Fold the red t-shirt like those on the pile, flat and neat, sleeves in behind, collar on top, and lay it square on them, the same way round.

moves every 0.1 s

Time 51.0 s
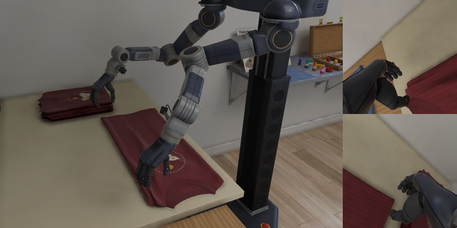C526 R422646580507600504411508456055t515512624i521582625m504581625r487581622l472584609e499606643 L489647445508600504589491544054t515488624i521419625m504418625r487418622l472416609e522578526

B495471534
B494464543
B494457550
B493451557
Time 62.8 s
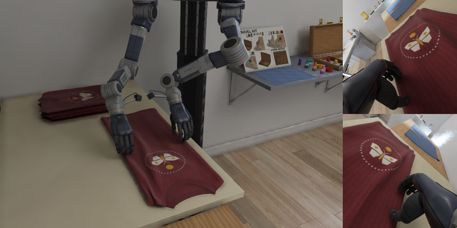C526 R455666514500600499541499409055t515512624i521582625m504581625r487581622l472584609e447615614 L507666537501600499458502591054t515488624i521419625m504418625r487418622l472416609e563577554

R501511501 L500511502e496506502
R501508501 L500508501
R500504501 L501504501
R500503501500499500500
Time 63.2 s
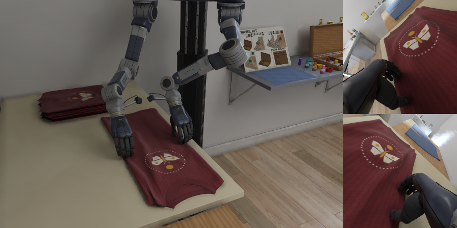C526 R455668514500600499542499409055t515512624i521581625m504581625r487581622l472584609e448616614 L507668538501600498458502591054t515488624i521419625m504418625r487418622l472416609e562579554

Rt501501500
Ri501500500m500501501
hold
Rt500506500i500495500m500496500r500495500l500494500 Lt500495501i500505501m500505500r500505499l500505500
Rm500495500 L501503500
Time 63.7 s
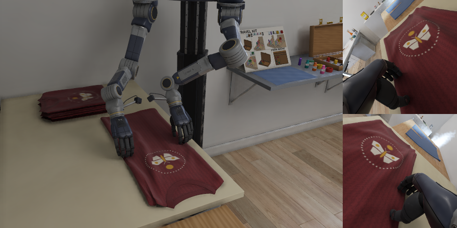C526 R455668514500600499542499409051t515513624i521579625m504579625r487579622l472580609e448615614 L507668538501600498458502591051t515487625i521421626m504420625r487421622l472419609e562579554

R501503501i500495500r500495500l500494500 Lt500495500i500505500m500505500r500505500l500504500
Rt500505500i500495500m500496500r500494500l500494500 Li500506500m500505500r500505500l500505500
Rm500496500r500494500l500494500 Lt501495500i500506500m500505500r500505500
Rt500505500i500495500m500496500r500494500l500495500 Lt501495500i500506500m500505500r500505500l500505500
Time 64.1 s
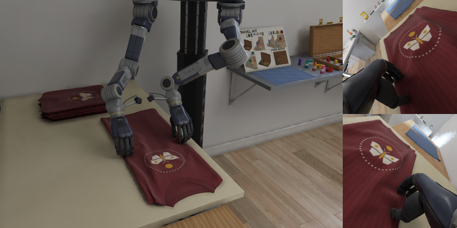C526 R455668514500600499542499409043t515516624i521574625m504574625r487571622l472572609e448615613 L507668537501600498458502591043t514485625i521428626m504426625r487428621l472425609e562579554

Rt500505500i500496500m500496500r500494500l500495500 Lt501495500i500506500m500505500r500505500l500505500
Rt500505500i500496500m500496500r500494500l500495500 Lt501494500i500507500m500505500r500505500l500505500
Rt500505500i500496500m500496500r500494500l500495500 Li500506500m500505500r500505500l500505500
Rt500506500i500496500m500496500r500494500l500495500 Lt501494500i500507500m500505500r500505500l500505500
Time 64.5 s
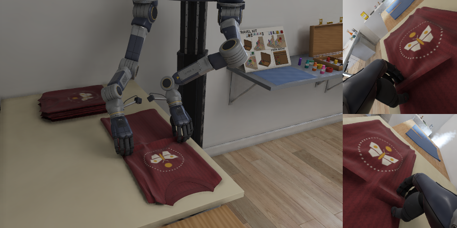C526 R455668514500600499542499409035t515519624i521570625m504569625r487564622l472566609e448615613 L507668537501600498458502591033t514481625i521434626m504432625r487434621l472431609e562579554

Rt500506500i500495500m500496500r500494499l500495500 Lt501493499i500507499m500505500r500505500l500505500
Rt501506500i500495500m500496501r500494499l500495500 Li500507499m500505500r500505500l500505500
Rt501507500i500495500m500496501r500494500l500495500 Lt500494500i500507499m500505500r500505500l500506500
Rt501507500i500495500m500495500r500495500l501495500 Lm500504500r500505500l501506500
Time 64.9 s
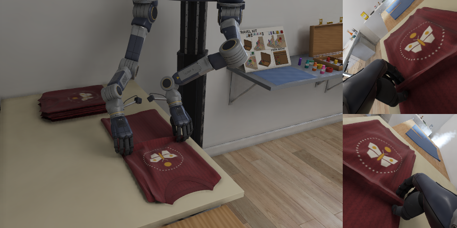C526 R455668513500600499542499409025t515524625i521564625m504564626r487556622l472560609e448615613 L507668537501600498458502591021t515477624i521441625m504439625r487440622l472438609e562579554

Rt500507500i500495500m500494500r500495500l501495500 Lt500495500i500505500m500504500r500505500l501506500
Rt500508500i500494500m500494500r500495500l500495500 L501503501t500493500i500505500m500504500r500505500l500506500
Rt500508500i500494500m500495500r500495500l500495500 Lt500493500i500506500m500505500r500505500l500505500
Rt500509499i500493499m500494499r500495500l500495500 Lt501492500i500507499m500505500r500505500l500506500
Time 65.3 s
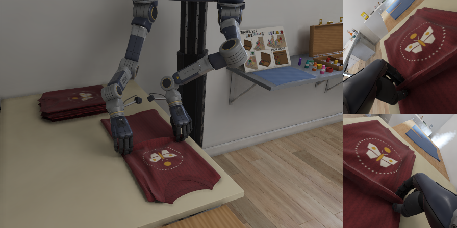C526 R455668513500600498542499409015t515528626i521559626m504558626r487550622l472553609e448615613 L507668537501600498458502591014t514473625i521445626m504443625r487447622l472445609e562579554

Rt500504499i500493499m500494499r500496500l500495500 Lt501497499i500508498m500505500r500505500l500506500
Ri500493500m500494500 Li500507498m500505500r500505500
Ri500494500m500494500 Lm500505500r500504500
Ri500492498m500494499 Lm500505500
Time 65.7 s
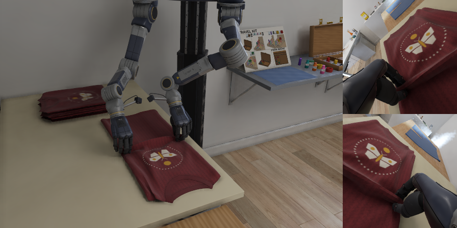C526 R456668513500600498542498409011t515528625i521553626m504553626r487547622l472549609e448615613 L507668537501600498458502591010t514474625i522450625m504449626r487452622l472451609e562579554

Rt500507499i500495499m500498499 Lm500506500
Rt501520495i499490496m500495497 Lt502483496i499506497m501503498
Rt503531490i498485494m500492496 Lt503471491i498512494m501505496
Rt504538484i498482492m501490495 Lt504464487i498516493m501507495
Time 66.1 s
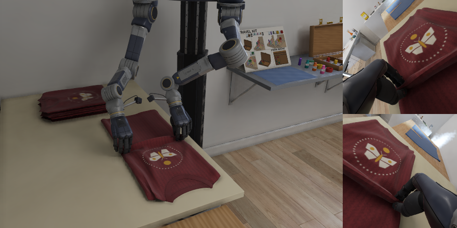C526 R456668513500600498542499409004t515530625i520548625m503551625r487547622l472549609e448615614 L507668537501600498458502591004t515469624i521451625m504449625r487452622l472451609e562579554

hold
Ri499483492m501491496 Li499518492m501509496
R500504501 L502503500t504468486i499519491m501510495
R501504501 Lt504467486m500511495
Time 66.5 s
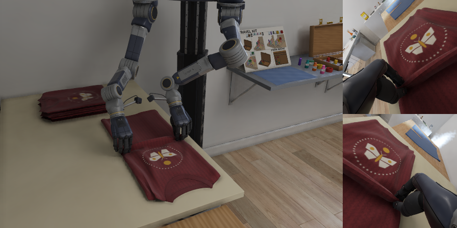C526 R455668513500600498542499409003t515532625i521549625m504550625r487547622l472549609e448615613 L507668537501600498458502591003t515469624i521451625m505450625r487452622l472451609e562579554

R501504501i498482491
Rt504536484 L501503499
R501504501m501491496 Lt504466486
Ri498481491 L502503500m503510496
R500504500 L502503499
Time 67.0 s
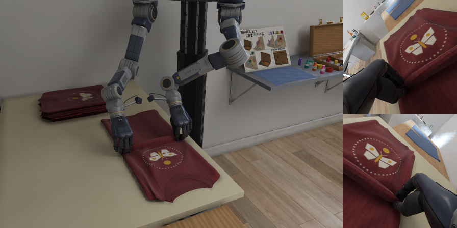C526 R456668513500600498542498409003t516532625i521550625m505550625r487547622l472549609e448615613 L507668537501600498458502591003t515469624i521451625m502451625r487453622l472451609e562579554

hold
R501505501 L502504499
R501505501 L502504499m502510495
R501505500 L502504499
hold
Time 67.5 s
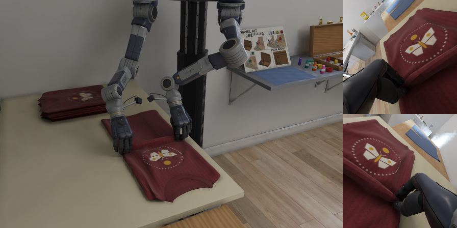C526 R456668513500600498542498409003t516532625i521550625m505550625r487547622l472549609e448615613 L507668537501600498458502591002t515469624i521451625m502452626r487453622l472451609e563579554

L503504499t504465486
R501505501
L502504499
L502504499t504465485
R501505501
hold
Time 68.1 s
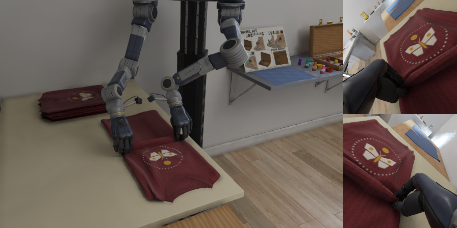C526 R456668512500600498542498409003t516532625i521550625m505549625r487547622l472549609e448614612 L507668536501600498458502591002t515469625i521451625m502452626r487453622l472451609e563579554

hold
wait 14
R501500501 L503500500
R500495500500500499500 L503495500
R500491499m500491495 L503490500
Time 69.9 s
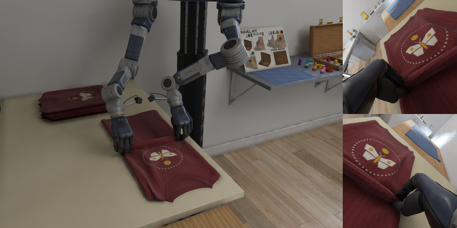C526 R456667512501600499542498409002t516532625i521550626m505550625r487547622l472549609e448615612 L508667536501600499458502591002t515469625i521451625m502451626r487453622l472451609e564578554

R500487500 L502486500
R501483501 L501484500
R501482501 L501483500e502489497
R501482500 L501482500e502488497
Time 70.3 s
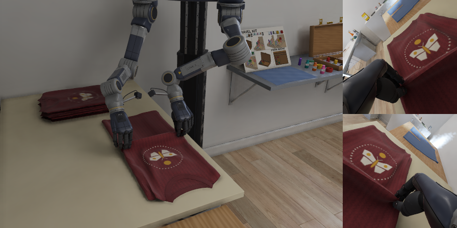C526 R456660512501600498542498409002t516533625i521550626m504550625r487547622l472549609e447614612 L508660535501600498458502591002t515468625i521451625m502451626r487453622l472451609e565574553

R501482499 L501483500e503489497
R501481499 L502482499
R501481499499500500500 L502482499
R502481499 L501481498499500500500
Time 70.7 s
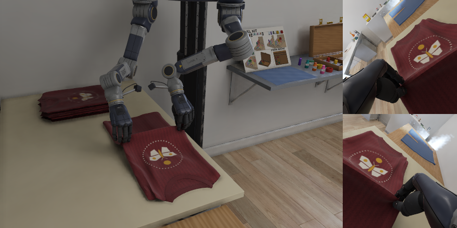C526 R456652511501600498542497409002t516533625i521550626m504550625r487547622l472549609e446613611 L509652535501600498458502591002t515468625i521451625m502451626r487453622l472451609e567570551

R502482499 L501482499
R501482499 L501483499
R501483499 L501484499e503488498
R501485499499500499500 L502484499
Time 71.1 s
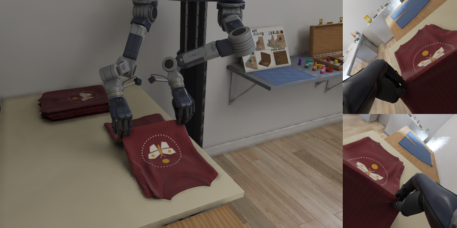C526 R457645510501600497542497409002t516533625i521550626m504550625r487547622l472549609e445611609 L509645534501600497458503591002t515468625i521451625m502451626r487453622l472451609e569565551

R501486499 L502486500499500499500
R501487499 L501488499
R502489500 L501490499
R501494501 L501494500
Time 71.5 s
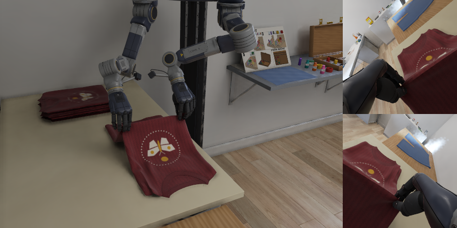C526 R457639509502600496542496409002t516533625i521550626m504550625r487547622l472549609e445610608 L510639533502600496458504591002t515468625i521450625m502451626r487453622l472451609e570562550

hold
hold
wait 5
R501498501 L500498501
R500494501e499493499 L500494501e500494500
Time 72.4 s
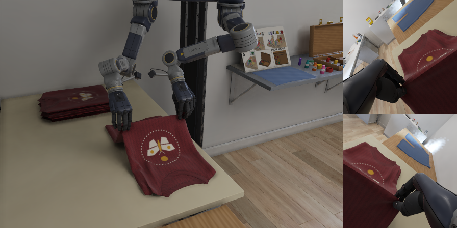C526 R457639509502600497542496409002t516533625i521550626m504550625r487547622l472549609e445610608 L509639533502600497458504591002t515468625i521450625m502451626r487453622l472451609e570562550

R500488501e499487499 L501488501e500488500
R500482501e500482499 L501483501e500483500
R501478501e500479498 L501479502e500480500
R501473501e499477497 L500474501e501478500
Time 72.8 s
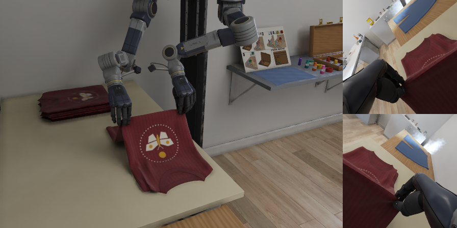C526 R457632509502600496542496409002t516533625i521550626m504550625r487547622l472549609e445603608 L510632533502600496458504591002t515468625i521450625m502451626r487453622l472451609e570555550

R501476501e499478498 L500476501e501479500
R500479501e500479499 L501479501e500480500
R500480501e500479499 L501480501e500481500
R501479501e500479499 L500480501e500481500
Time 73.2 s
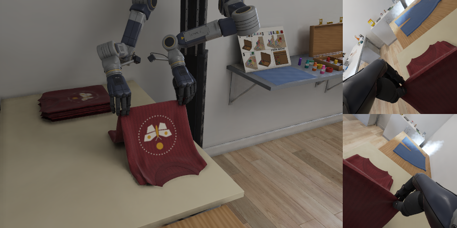C526 R457622509502600496542496409002t516533625i521550626m504550625r487547622l472549609e444594607 L510622533502600497458504591002t515468625i521450625m502451626r487453622l472451609e570545550

R500479502e500479499 L500479501e500481500
R500479502e500479499 L500479501e500480500
R500481501e500479499 L501481501e500481500
R501481501e500479499 L501481501e500481500
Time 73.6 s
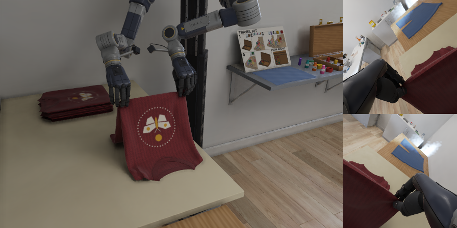C526 R457613509502600496542496409002t516533625i521550626m504550625r487547622l472549609e444585607 L510613533502600496458504591002t515468625i521450625m502451626r487453622l472451609e570536550

R501479501e500479498 L500479501e500480500
R501479501e500480498 L500480501e500481500
R500481501e500480499 L500482501e500482500
R500480502e500479499 L501480501e500481500
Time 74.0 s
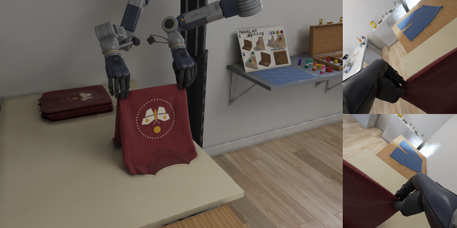C526 R457604509502600496542496409002t516533625i521550626m504550625r487547622l472549609e444576607 L509604533502600497458504591002t515468625i521450625m502451626r487453622l472451609e570528550

R500479502e500479499 L501479502e500480500
R501482501e501480499 L500482502e499482500
R501488501e501482500 L500488501e498485500
R500494501e500489500 L501494501
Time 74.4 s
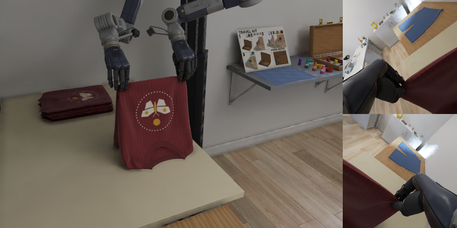C526 R457597509502600496542496409002t516533625i521550626m504550625r487547622l472549609e445568608 L509597533502600496458504591002t515468625i521450625m502451626r487453622l472451609e570520550

hold
hold
R501498501
hold
hold
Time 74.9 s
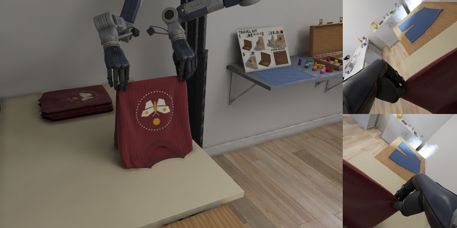C526 R457597509502600497542496409002t516533625i521550626m504550625r487547622l472549609e445568608 L510597533502600497458504591002t515468625i521450625m502451626r487453622l472451609e570519550

R500494502 L500495501
R500490502 L500490501
R500487501 L500487501
R501485501 L500486501
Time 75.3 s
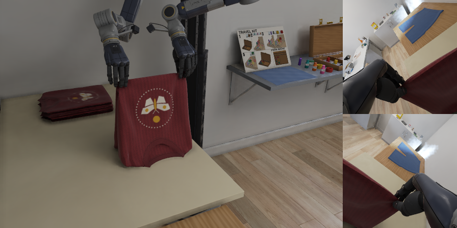C526 R457594509502600496542496409002t516533625i521550626m504550625r487547622l472549609e444567607 L509593533502600497458504591002t515468625i521450625m502451626r487453622l472451609e570518550

R501483501 L501484501
R500483502 L501482502
R500481502499500500500 L501481502e500489500
R500479502 L501480501499500500500e500486499
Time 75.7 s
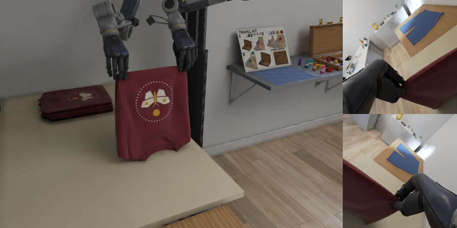C526 R457586509502600496542495409002t516533625i521550626m504550625r487547622l472549609e443564606 L510586533502600496458504591002t515468625i521450625m502451626r487453622l472451609e571514550

R500479502 L500479502
R501480502 L500479502
R501478500 L501479500
R501480501 L501480501
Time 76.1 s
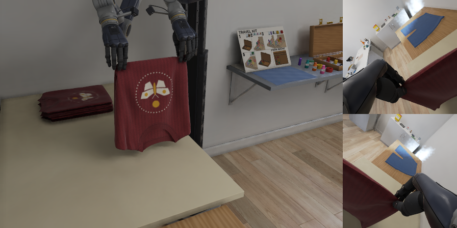C526 R457577509502600496542495409002t516533625i521550626m504550625r487547622l472549609e442562603 L509577533502600496459505591002t515468625i521450625m502451626r487453622l472451609e573509550

R501480502 L500481502
R501481502 L500482502
R500483502499500499500 L500483501499500499500e498488501
R500485501 L500485501
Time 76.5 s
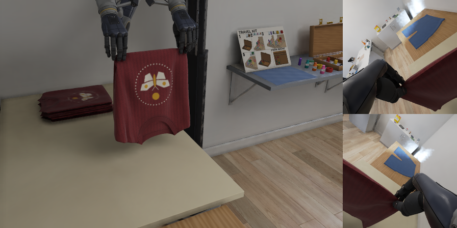C526 R457569509502600495542494410002t516533625i521550626m504550625r487547622l472549609e441559600 L510569533502600495459505591002t515468625i521450625m502451626r487453622l472451609e573505550

R500488501 L500487502
R500490501 L501490501
R501494502 L501494501
R501497502
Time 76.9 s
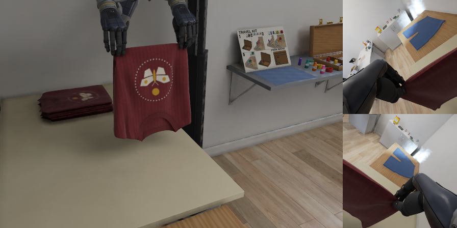C526 R457565509503600495542494409002t516533625i521550626m504550625r487547622l472549609e441558599 L509565533503600495459506591002t515468625i521450625m502451626r487453622l472451609e573502551

hold
hold
hold
hold
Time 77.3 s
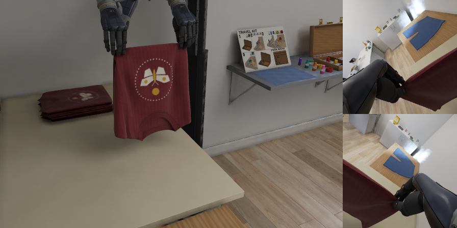C526 R457565509503600495542494409002t516533625i521550626m504550625r487547622l472549609e441558599 L509565533503600495459506591002t515468625i521450625m502451626r487453622l472451609e573502551

hold
B501500496
B502501487
B502502476
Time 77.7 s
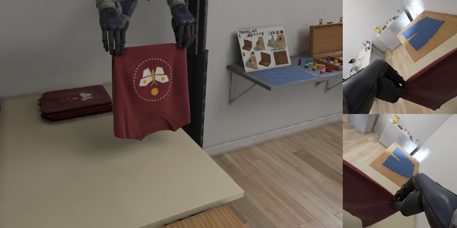C526 R455565510503600495541494409002t516533625i521550626m504550625r487547622l472549609e440558600 L507565533502600495460506592002t515468625i521450625m502451626r487453622l472451609e571502549

B503503466
B505503458
B506504450
B507505442
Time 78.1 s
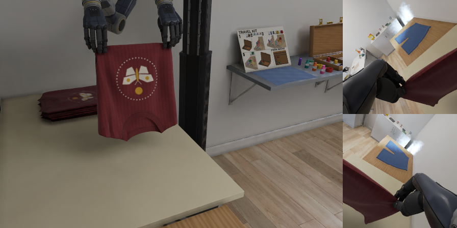C526 R437565518502600494529494404002t515533625i521550626m504550625r487547622l472549609e434558609 L492565534502600495472506596002t516468625i521450625m502451626r487453622l472451609e558503542

B508505435
B508505430
B508505427
Rt504535485 B509505424
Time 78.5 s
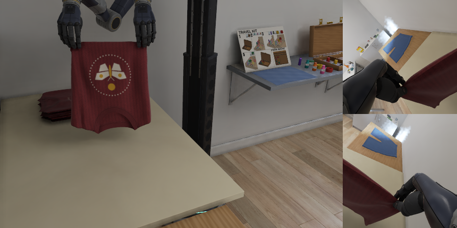C526 R410565535501600494508494400002t515533625i521550626m504550626r487547622l472549609e427558625 L468565539501600494493506600002t516468625i521450626m502451626r487453622l472451609e533503533

B509506422
B509506422
B509505424
B509505427
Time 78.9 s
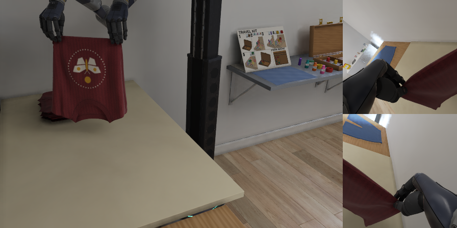C526 R385565561499600494484494402002t514533625i521550626m504550626r487547622l472549609e423558644 L442565551499600494517506598002t517468625i521450626m502452626r487453622l472451609e504502530

R501499501 B508505430
B507505435
B507505442
B506504449
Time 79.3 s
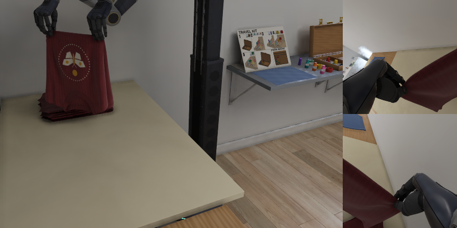C526 R369565587498600494464494407002t514533625i521550626m504550626r487547622l472549609e423558661 L423565566498600494537506593002t518468625i521450626m502452626r487453622l472451609e480502532

B505503457
B504502466
B503502476
B501501486
